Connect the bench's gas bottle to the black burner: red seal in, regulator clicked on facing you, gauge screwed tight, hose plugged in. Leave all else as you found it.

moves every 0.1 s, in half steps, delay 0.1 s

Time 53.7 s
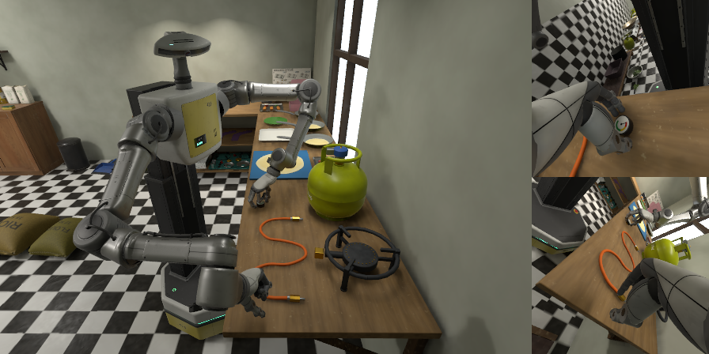C530 R493664360540591496510500599017t515527634i516574636m507547580r489544571e396613374 L488680504500600500583500556051t513483634i526416636m507415635r489457572e546569564

Lt501492500i500509500m500508500
L499502502t502490500i500510500m500510500
Lt501491500i500506500m500505500
Lt500497500i500505500m500505500
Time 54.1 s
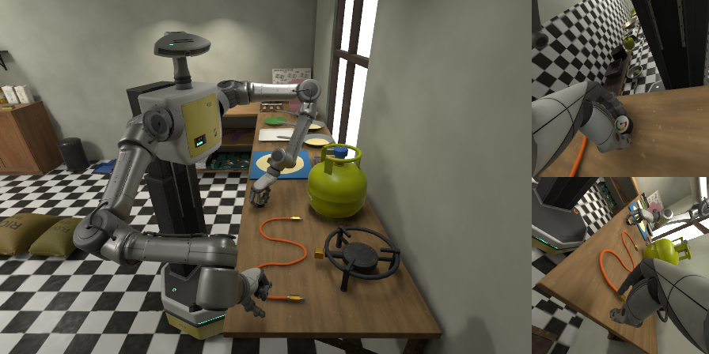C530 R493664360540591496510500599017t515527634i516574636m507547580r489544571e396613374 L488680504500600500583500556035t514475634i526425636m507424635r489457572e546569564

Lt500493498i499505498m500504498r500500499
L498500501t502474492i498514496m500513495r500500497
Lt505458482i497521492m499519491
Lt505455480i497523492m499521491r500500497
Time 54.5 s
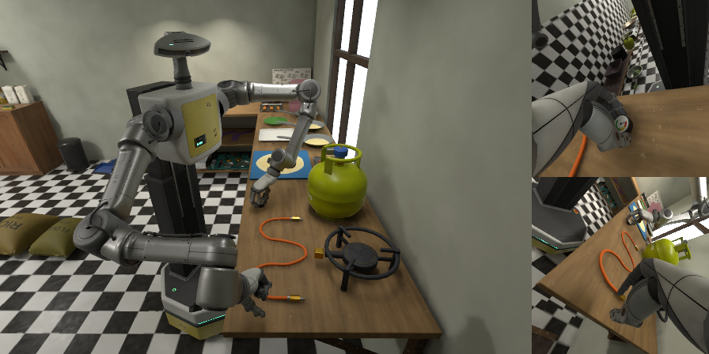C530 R493664360540591496510500599017t515527634i516574636m507547580r489544571e396613374 L488680504500600500583500556030t515474634i525427635m507427635r489456570e546569564

L499496502t505455479i497525491m499523490r500500497
L499484502t505457481m500522491r500500497
L500466500t504460483i497522493m500520492r500500497
L504442493498496499500t503466486i497519494m499517493r500499497
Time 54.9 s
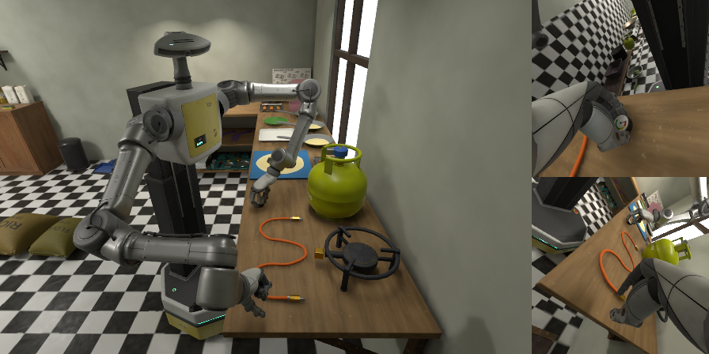C530 R493664360540591496510500599017t515527634i516574636m507547580r489544571e396613374 L488679504500600500583500556028t515472634i527428635m507427635r489456566e546568564

L510426480494492500500t503470490i497516496m498515495r500499497
L521422454487482501500t502475492i497513496m499513496r500499497
L532426430482472499500t501478494i497512497m500511497
L543434412478464498500t501482495i498511497m500510497r500499498
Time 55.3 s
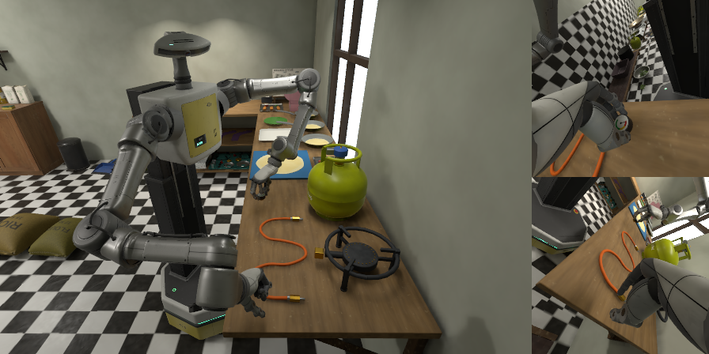C530 R493664360540591496510500599017t515527634i516574636m507547580r489544571e396613374 L491665498500600495578503562029t515472634i527428636m506426635r489455562e545558568

L548442403476460497500t501483496i498510497m500509497
L555444405476458497500t501483496i498509498m500508497r500498499
L562438411476456497500t502477493i498512497m500511496
L570432420476454497500t502472491i498514496m500512495
